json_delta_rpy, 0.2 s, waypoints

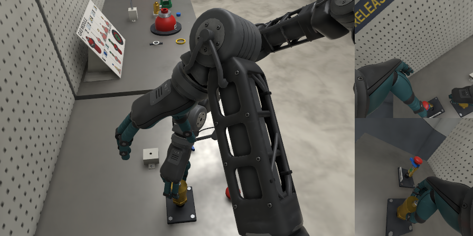R 477 -119 971, 1 0 -100, 55 83 1, 43, tips 15 16 124, 24 73 125, 6 74 125, -10 42 56. L 508 -13 1299, 0 0 -100, -100 0 0, 96, tips 15 12 123, 21 -106 124, 4 -106 125, -13 -107 122. Base. Camera 486 322 1669, -3 -73 -69, -100 8 -5

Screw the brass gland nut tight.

{"right": {"position": {"x": 0.8, "y": -0.7, "z": 0.0}, "rotation": {"roll": 0.0, "pitch": 0.0, "yaw": -23.0}, "grip": 0.29, "thumb": {"thumb_x": 0.4, "thumb_y": 13.7, "thumb_z": -1.9}, "index": {"index_x": -0.9, "index_y": -6.5, "index_z": -1.1}, "middle": {"middle_x": 0.4, "middle_y": -6.6, "middle_z": -2.3}, "ring": {"ring_x": 0.0, "ring_y": 0.0, "ring_z": -0.1}}, "left": {"position": {"x": 0.2, "y": 0.5, "z": 0.1}, "rotation": {"roll": 0.1, "pitch": 0.0, "yaw": 0.0}}}
